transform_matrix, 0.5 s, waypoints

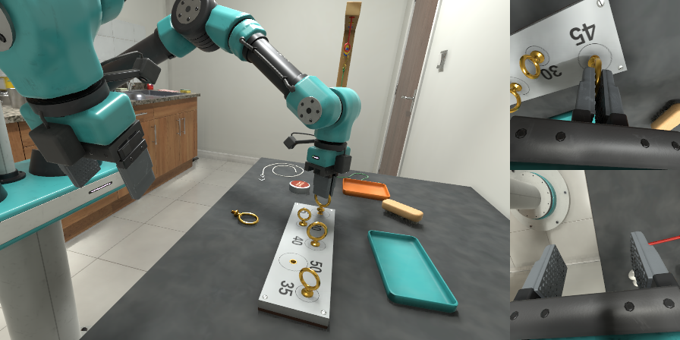R 520 -226 198, 0 39 -92, 100 0 -1, 72. L 770 139 80, 0 0 -100, 53 85 0, 6. Camera 773 -498 331, -24 91 -33, 96 28 6
right matrix: 0.006 1.000 -0.003 0.520 0.920 -0.005 0.393 -0.226 0.393 -0.005 -0.920 0.198; gripper: 0.072
left matrix: -0.845 0.534 -0.003 0.770 0.534 0.845 0.000 0.139 0.002 -0.001 -1.000 0.080; gripper: 0.006

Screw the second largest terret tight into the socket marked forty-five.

right matrix: 0.006 1.000 0.003 0.520 0.919 -0.006 0.394 -0.226 0.394 0.000 -0.919 0.197
left matrix: 0.033 0.999 -0.001 0.771 0.999 -0.033 0.001 0.138 0.001 -0.001 -1.000 0.080; gripper: 0.000
